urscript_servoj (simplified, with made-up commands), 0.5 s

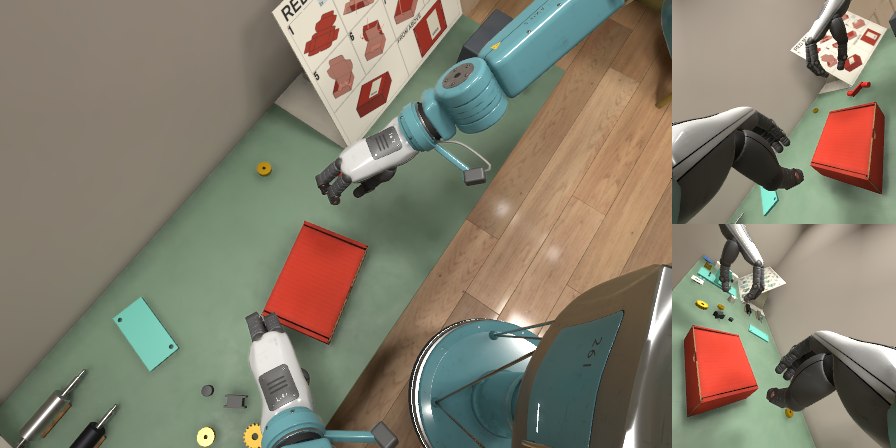R joints 133 51 -129 121 53 -22 57, 537 -124 161, 23 21 -95, 71 64 31, 24, tips 15 27 124, 21 66 125, 4 66 125. L joints 74 52 -58 125 54 -59 33, 529 116 163, 24 -19 -95, -75 59 -31, 39, tips 15 -20 125, 21 -74 125, 4 -74 125. Torso joints 221. Base. Camera 447 112 770, 13 -29 -95, -91 -42 0
right: servoj([2.3211, 0.8836, -2.2514, 2.1107, 0.9294, -0.3801, 0.9861])
right: rq_move(190)
right: set_thumb([0.015, 0.027, 0.124])
right: set_index([0.021, 0.066, 0.125])
right: set_middle([0.004, 0.066, 0.125])
left: servoj([1.2954, 0.8995, -1.0079, 2.1790, 0.9411, -1.0333, 0.5707])
left: rq_move(152)
left: set_thumb([0.015, -0.020, 0.125])
left: set_index([0.021, -0.074, 0.125])
left: set_middle([0.004, -0.074, 0.125])
set_torso([0.221])
set_base([0.000, 0.000, 0.0000])

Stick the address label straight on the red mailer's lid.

right: servoj([2.3211, 0.8846, -2.2495, 2.1147, 0.9265, -0.3841, 0.9893])
right: set_thumb([0.016, 0.027, 0.124])
right: set_index([0.021, 0.066, 0.126])
right: set_middle([0.003, 0.067, 0.126])
left: servoj([1.2952, 0.9006, -1.0074, 2.1824, 0.9401, -1.0343, 0.5727])
set_base([-0.025, 0.008, -0.0832])
